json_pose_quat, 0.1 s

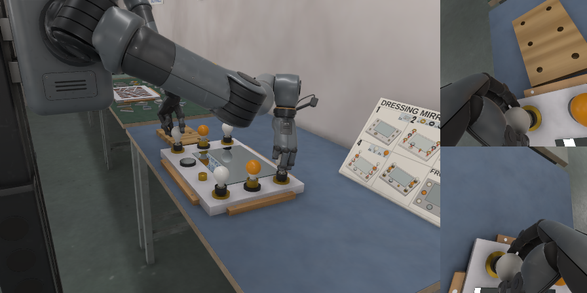R 603 -116 102, 11 39 -91, -41 -82 -40, 39, tips 16 15 123, 26 72 125, 6 70 125, -14 42 57. L 394 260 110, 11 -38 -92, 38 -84 39, 39, tips 17 -16 124, 26 -72 125, 6 -71 125, -14 -42 56. Base. Camera 19 -869 507, 41 84 -36, 90 -44 1
{"right": {"position": [0.603, -0.116, 0.102], "rotation": [0.208, -0.953, 0.219, -0.009], "gripper": 0.039, "thumb": [0.016, 0.015, 0.123], "index": [0.026, 0.072, 0.125], "middle": [0.006, 0.070, 0.125], "ring": [-0.014, 0.042, 0.057]}, "left": {"position": [0.394, 0.260, 0.110], "rotation": [0.202, 0.958, 0.201, 0.014], "gripper": 0.039, "thumb": [0.017, -0.016, 0.124], "index": [0.026, -0.072, 0.125], "middle": [0.006, -0.071, 0.125], "ring": [-0.014, -0.042, 0.056]}, "base": [0.000, 0.000, 0.000]}

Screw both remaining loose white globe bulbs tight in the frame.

{"right": {"position": [0.603, -0.116, 0.103], "gripper": 0.043, "thumb": [0.016, 0.013, 0.123], "index": [0.026, 0.074, 0.125], "middle": [0.006, 0.072, 0.125], "ring": [-0.013, 0.042, 0.057]}, "left": {"gripper": 0.043, "thumb": [0.017, -0.015, 0.124], "index": [0.026, -0.075, 0.125], "middle": [0.006, -0.074, 0.125], "ring": [-0.013, -0.042, 0.057]}}
